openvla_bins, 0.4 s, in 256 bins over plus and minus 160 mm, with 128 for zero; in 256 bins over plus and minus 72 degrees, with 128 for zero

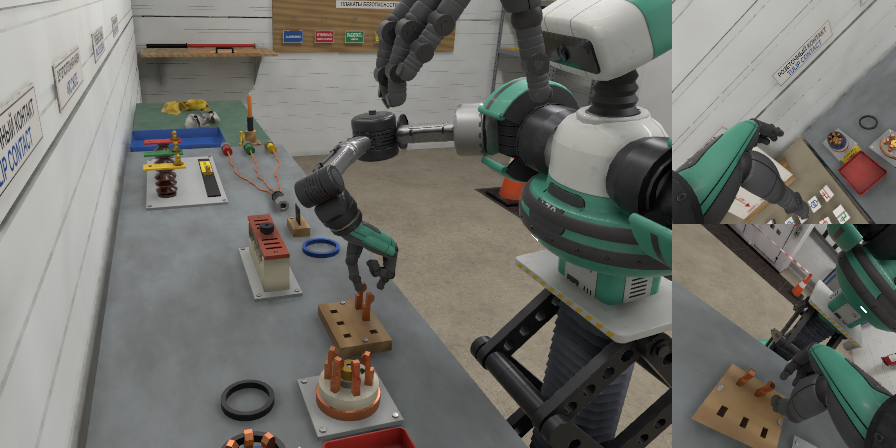R 62 108 1015, -4 93 37, 96 -7 27, 14, tips 15 27 124, 15 67 126, 7 43 74, -10 40 66, -21 39 60. L 99 -104 424, -2 92 39, 99 -3 12, 96, tips 15 12 123, 21 -106 124, 4 -106 125, -13 -107 122, -28 -104 102. Base. Camera 591, 2 -92 -39

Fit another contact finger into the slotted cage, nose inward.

130 127 132 128 127 127 37 128 128 128 128 128 128 128 128 128 128 128 128 128 128 128 128 128 128 128 128 128 255 128 128 128 128 128 128 128 128 128 128 128 128 128 128 128 128 128 128
